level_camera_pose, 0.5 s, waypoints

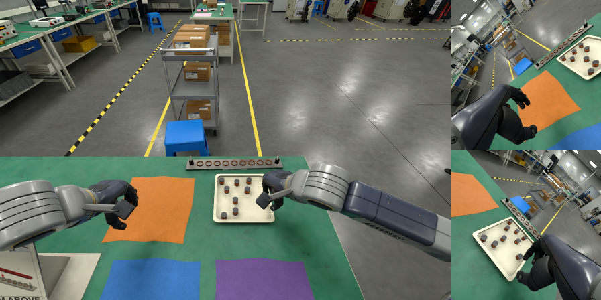R 128 489 310, 0 100 0, -29 0 96, 12, tips 15 27 124, 16 66 125, 6 43 74, -10 40 66, -21 39 60. L -240 438 242, 0 100 0, 0 0 -100, 42, tips 15 -18 125, 23 -75 125, 6 -75 125, -10 -40 66, -21 -39 60. Base. Head 0 43. Camera 611, 0 68 73, 100 0 0
R532622328500600500471500596012t500500500i500500500m500500500r500500500l500500500 L440609310500600500500500400042t500500500i500500500m500500500r500500500l500500500 B500500500 E500500

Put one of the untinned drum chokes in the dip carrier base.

R525624332500600500466500594015t500498500i500502500 L440610310500600500500500400042 E501500
